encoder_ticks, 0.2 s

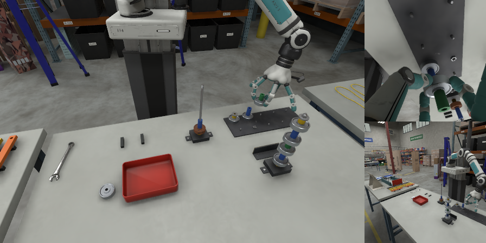R joints -73 67 65 -16 59 135, 303 581 93, 17 -24 -96, 58 -76 29, 50, tips 0 5 138, 110 -36 130, 29 37 146, -28 37 147, -110 -36 130. Torso joints 767. Base. Camera 999 274 575, -74 -6 -67, -7 100 -1
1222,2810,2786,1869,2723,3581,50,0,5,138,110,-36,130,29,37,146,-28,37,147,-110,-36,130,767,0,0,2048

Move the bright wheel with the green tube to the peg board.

1205,2886,2688,1877,2743,3589,35,0,5,138,111,-36,129,21,34,146,-19,34,146,-111,-36,129,767,0,0,2048
